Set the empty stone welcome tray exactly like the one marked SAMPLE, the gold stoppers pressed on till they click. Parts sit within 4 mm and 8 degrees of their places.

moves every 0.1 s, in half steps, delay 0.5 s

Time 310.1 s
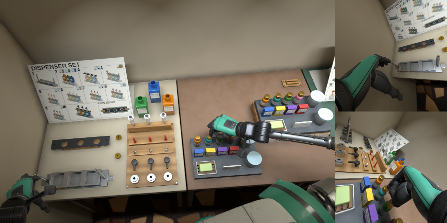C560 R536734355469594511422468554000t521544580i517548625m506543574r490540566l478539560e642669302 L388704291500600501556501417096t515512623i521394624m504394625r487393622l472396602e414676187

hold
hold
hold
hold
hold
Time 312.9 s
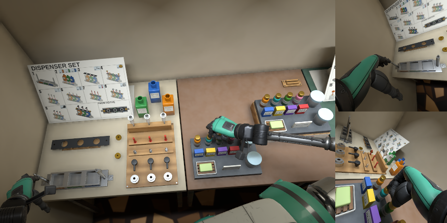C560 R535735354468594512423466554000t521544580i518546624m506543574r490540566l478539560e642670303 L388704291500600501556501417096t515512623i521394624m504394625r487393622l472396602e414676187

R491504498
hold
hold
hold
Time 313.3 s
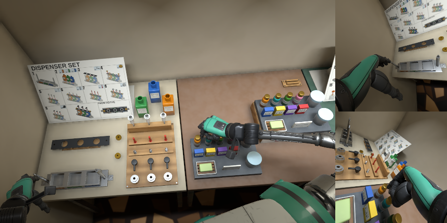C560 R526733354468594511423467554000t521544580i518547624m506543574r490540566l478539560e637672310 L388704291500600501556501417096t515512623i521394624m504394625r487393622l472396602e414676187

R500506500
R501514499501500499500
R500522497503500500500
R499522499
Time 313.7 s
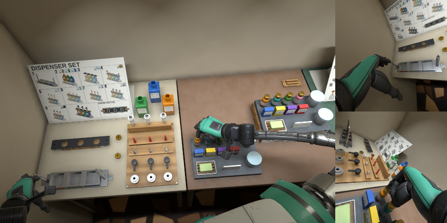C560 R523734354468594511423467554000t521544580i518548625m506543574r490540566l478539560e636673312 L388704291500600501556501417096t515512623i521394624m504394625r487393622l472396602e414676187

R500520500
R500518500
R503520500i499500500
R501518501
hold
